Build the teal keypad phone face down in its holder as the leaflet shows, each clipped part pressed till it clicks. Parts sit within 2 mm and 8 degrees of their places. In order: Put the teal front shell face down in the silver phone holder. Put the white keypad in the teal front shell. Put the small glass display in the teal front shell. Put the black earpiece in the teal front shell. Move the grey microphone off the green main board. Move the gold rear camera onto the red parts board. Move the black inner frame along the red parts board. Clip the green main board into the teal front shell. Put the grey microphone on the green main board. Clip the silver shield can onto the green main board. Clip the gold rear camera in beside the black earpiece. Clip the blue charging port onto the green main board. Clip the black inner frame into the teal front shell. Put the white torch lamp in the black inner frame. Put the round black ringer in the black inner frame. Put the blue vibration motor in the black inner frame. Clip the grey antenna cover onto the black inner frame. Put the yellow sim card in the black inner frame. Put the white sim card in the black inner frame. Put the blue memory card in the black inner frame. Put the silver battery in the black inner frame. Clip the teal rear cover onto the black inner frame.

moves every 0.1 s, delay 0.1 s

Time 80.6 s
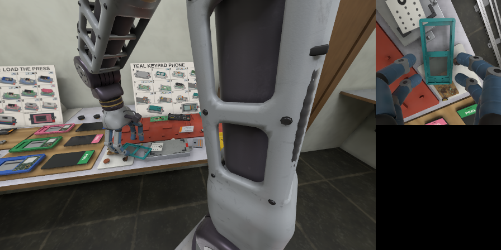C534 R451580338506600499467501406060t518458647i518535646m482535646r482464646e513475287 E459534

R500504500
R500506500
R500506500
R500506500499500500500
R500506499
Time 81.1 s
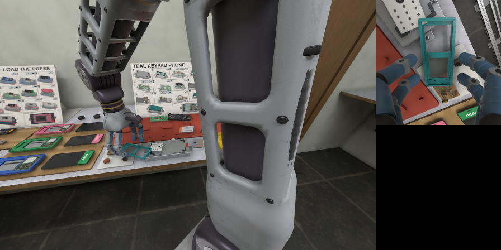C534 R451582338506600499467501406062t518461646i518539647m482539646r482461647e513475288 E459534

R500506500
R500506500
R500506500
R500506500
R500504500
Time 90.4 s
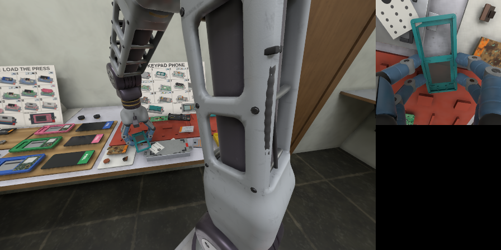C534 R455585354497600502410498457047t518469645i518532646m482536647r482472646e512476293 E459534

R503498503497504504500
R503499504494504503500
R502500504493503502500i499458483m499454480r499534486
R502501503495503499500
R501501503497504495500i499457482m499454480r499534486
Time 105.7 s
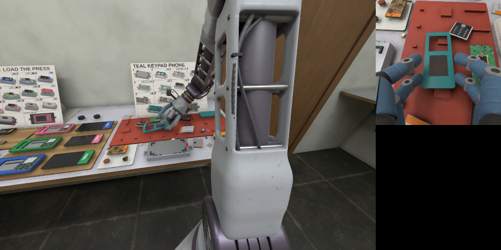C534 R475581379429568482474499597047t519468646i518532647m482533647r482467647e525481316 E459534

Rm500494499r500506499
Rr500507499
Rm500493499
R500500499501500500500
R499498498504500500500
R499497497507500500500m500493498r500508498
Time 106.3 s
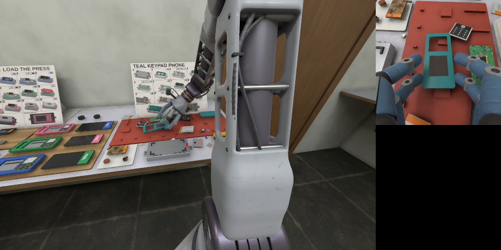C534 R475580379429568482474499597047t519468646i518532647m482533647r482467647e525481315 E459534

R499496496510500499500m500492498
R500496495512501499500
R500495493514501499500
R500495491515501499500
R499494490516501499500
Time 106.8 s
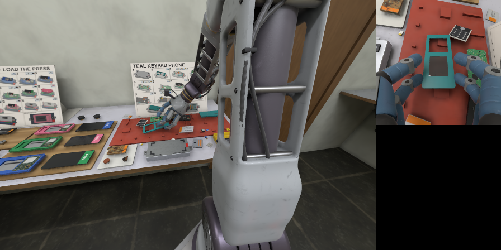C534 R474579377430571495475482595047t519468646i518532647m482533647r482467647e526477306 E459534

R499493489516501499500m500491498r500508498
R499493489515502499500r500509498
R499493489513502499500
R499492488512502499500m500491499r500509499
R499492488510501499500
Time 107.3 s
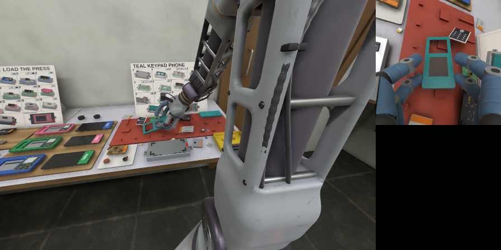C534 R474575373431570516477458588047t519468646i518532647m482533646r482467646e527474289 E459534

R498491488509501499500r500510499
R498492488508501499500
R498491487507502500500m500490498
R498491487505502500500
R497490488504501499500r500510498
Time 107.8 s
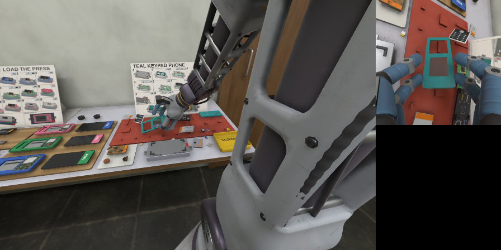C534 R473571367432568528478445580047t519468646i518532647m482533647r482467647e529473274 E459534

R497490488503501498500
R496491490r500511498
R496491491501501498500m500489498
R495493492500501498500
R495494492500501498500
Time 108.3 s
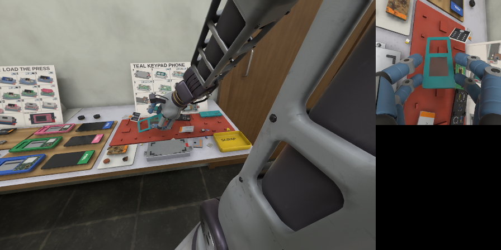C534 R471566361434568533479442578047t519468646i518532647m482533647r482467647e532474263 E459534

R496496494500501499500
hold
R499499499r500512498
Rm500488498
hold
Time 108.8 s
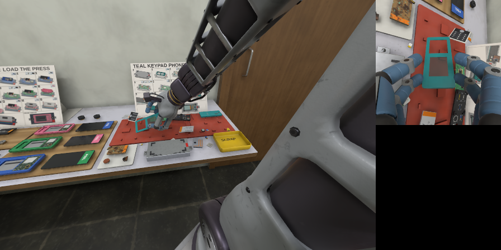C534 R470565359436569534479442579047t519468646i518532647m482533647r482467647e534474260 E459534

hold
R500498500500502498500
R499496500500504495500
R498494500500505493500
R498493501499505492500r500513497
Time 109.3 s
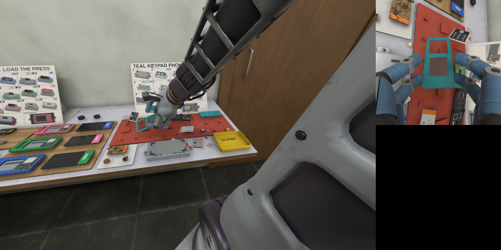C534 R470564359439571535479443579047t519468646i518532647m482533647r482467647e535474258 E459534

R497492501498506491500m500487498
R497491501497506490500
R497490501496506489500
R497490502495506488500
R496491502495507487500
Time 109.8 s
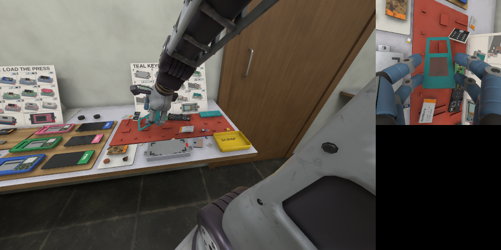C534 R469560359455581537478450583047t519468646i518532647m482533647r482468647e538475258 E459534

R497492503496507486500m500486497
R497492503496506486500
R497492503495506486500
R497493502495506485500
R497493502495506484500r500513497
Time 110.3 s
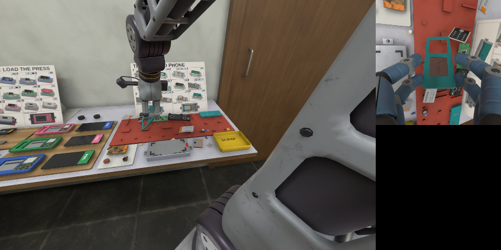C534 R468556360480592534477462589047t519468646i518532647m482533647r482468647e535474266 E459534

R497495502496505484500m500485497
R497496503496505484500
R497498502497505484500
R496498502497505484500
R497499502498504484500r500514497
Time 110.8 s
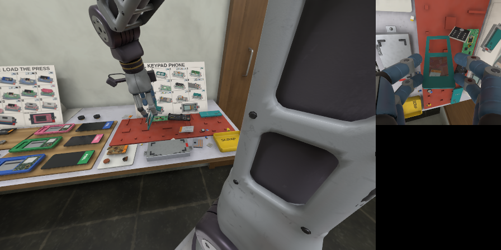C534 R468554361509596528477475594047t519468646i518532647m482533647r482468646e526473278 E459534

R497500502499503485500
R498501501500503485500m500485496
R498502501501503485500
R498504501502503485500
R498504501503503485500m500485496
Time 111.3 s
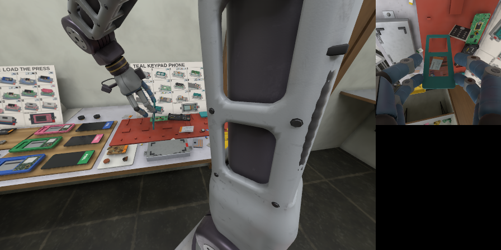C534 R468553362536590525477482596047t519468646i518532647m482532647r482468646e515475287 E459534

R498504501503503486500
R498505501503503486500
R499506502503503487500m500484497
R499507502503503487500r500515497
R500506501503503487500
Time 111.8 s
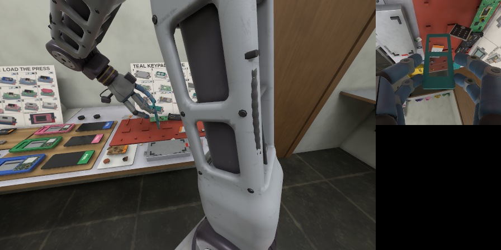C534 R467555362558577527478483596047t519468646i518532647m482532646r482467646e503478293 E459534

R500506501502502488500
R499507501502502489500
R500508501502502489500
R500509501503502490500
R500508500502502491500
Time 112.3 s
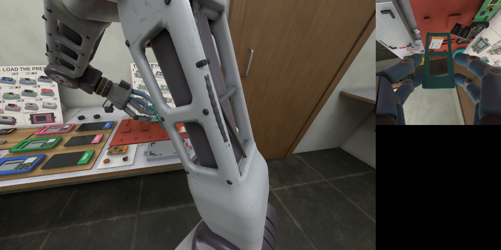C534 R468558363574562527478483596047t519468646i518532647m482532646r482467646e493482298 E459534

R500509500502502491500
R500508500501502492500r500516497
R500506501501501495500
Rm500483497
R500500500
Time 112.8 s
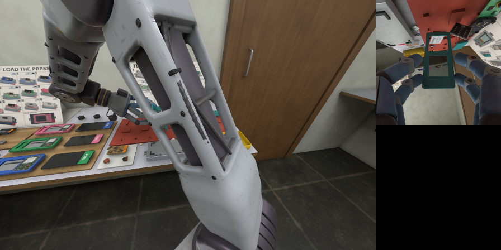C534 R468562363582551527479483596047t519468646i518532647m482532646r482467647e486486302 E459534

hold
hold
hold
Rr500517497
hold
